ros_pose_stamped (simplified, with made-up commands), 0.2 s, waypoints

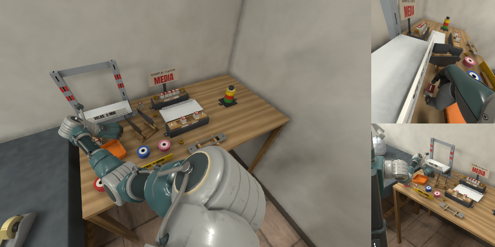R 581 -447 834, 24 -30 -92, -80 -60 -1, 22, tips 15 21 124, 15 73 126, 7 43 74, -10 40 66, -21 39 60. Base. Head -72 47. Camera 80 -80 1446, 22 -65 -73, -95 -32 0
pose: {position: {x: 0.5805, y: -0.4470, z: 0.8339}, orientation: {x: 0.878, y: -0.437, z: 0.176, w: 0.084}}
gripper: {position: 0.0217}
thumb: {thumb_x: 0.0149, thumb_y: 0.0213, thumb_z: 0.1243}
index: {index_x: 0.0147, index_y: 0.0726, index_z: 0.1255}
middle: {middle_x: 0.0065, middle_y: 0.0435, middle_z: 0.0738}
ring: {ring_x: -0.0101, ring_y: 0.0405, ring_z: 0.0663}
little: {little_x: -0.0212, little_y: 0.0393, little_z: 0.0596}
base: {forward: 0.0000, left: 0.0000, turn_left: 0.000}
head: {pan: -1.249, tilt: 0.813}

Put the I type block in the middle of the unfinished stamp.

pose: {position: {x: 0.5810, y: -0.4476, z: 0.8300}, orientation: {x: 0.878, y: -0.436, z: 0.177, w: 0.083}}
gripper: {position: 0.0215}
thumb: {thumb_x: 0.0151, thumb_y: 0.0219, thumb_z: 0.1244}
index: {index_x: 0.0145, index_y: 0.0728, index_z: 0.1255}
middle: {middle_x: 0.0065, middle_y: 0.0435, middle_z: 0.0739}
ring: {ring_x: -0.0102, ring_y: 0.0404, ring_z: 0.0655}
little: {little_x: -0.0216, little_y: 0.0393, little_z: 0.0591}
head: {pan: -1.247, tilt: 0.813}
